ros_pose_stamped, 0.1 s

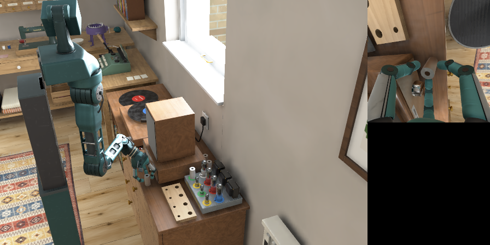R 335 132 45, 24 -5 -97, -72 66 -21, 42, tips 0 -30 152, 26 15 152, -25 15 152. Base. Camera -38 -1359 1295, 31 79 -52, 92 -38 -2
pose: {position: {x: 0.3345, y: 0.1316, z: 0.0452}, orientation: {x: -0.404, y: 0.907, z: -0.072, w: 0.100}}
gripper: {position: 0.0424}
thumb: {thumb_x: 0.0000, thumb_y: -0.0297, thumb_z: 0.1522}
index: {index_x: 0.0256, index_y: 0.0148, index_z: 0.1520}
middle: {middle_x: -0.0253, middle_y: 0.0146, middle_z: 0.1522}
base: {forward: 0.0000, left: 0.0000, turn_left: 0.000}

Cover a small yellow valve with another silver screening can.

pose: {position: {x: 0.3346, y: 0.1310, z: 0.0428}, orientation: {x: -0.403, y: 0.907, z: -0.071, w: 0.100}}
gripper: {position: 0.0430}
thumb: {thumb_x: 0.0000, thumb_y: -0.0296, thumb_z: 0.1522}
index: {index_x: 0.0258, index_y: 0.0146, index_z: 0.1519}
middle: {middle_x: -0.0251, middle_y: 0.0146, middle_z: 0.1518}
